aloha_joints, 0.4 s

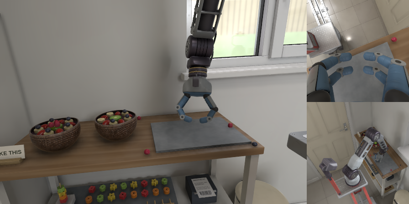R joints 74 44 115 20 39 -71, 383 -393 91, 14 33 -93, 93 -36 1, 24, tips 18 -20 130, 18 20 131, -18 20 131, -18 -20 131. Torso joints 523. Camera 559 118 329, -8 -95 -29, -99 10 -5
[1.297, 0.763, 2.014, 0.356, 0.688, -1.244, 0.19, 0.018, -0.020, 0.130, 0.018, 0.020, 0.131, -0.018, 0.020, 0.131, -0.018, -0.020, 0.131, 0.523]

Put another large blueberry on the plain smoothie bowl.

[1.436, 0.771, 2.110, 0.166, 0.610, -1.458, 0.19, 0.018, -0.020, 0.130, 0.018, 0.020, 0.130, -0.018, 0.020, 0.131, -0.018, -0.020, 0.130, 0.523]
